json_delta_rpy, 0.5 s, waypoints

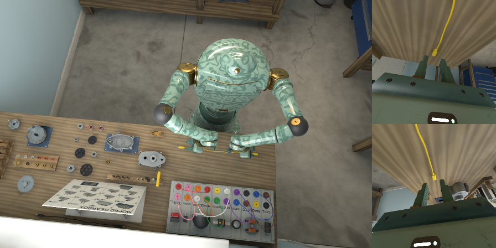R 421 -211 60, 0 -54 -84, 100 -1 0, 30. L 434 157 61, 0 55 -84, -100 2 1, 30. Base. Camera 800 -202 1477, -34 -2 -94, -7 100 1

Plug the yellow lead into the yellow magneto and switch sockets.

{"right": {"position": {"x": 0.7, "y": -16.3, "z": -16.9}, "rotation": {"roll": -6.9, "pitch": 0.1, "yaw": -0.5}, "grip": 0.25}, "left": {"position": {"x": -2.4, "y": 15.3, "z": -16.8}, "rotation": {"roll": 6.9, "pitch": -0.3, "yaw": -3.7}, "grip": 0.25}}
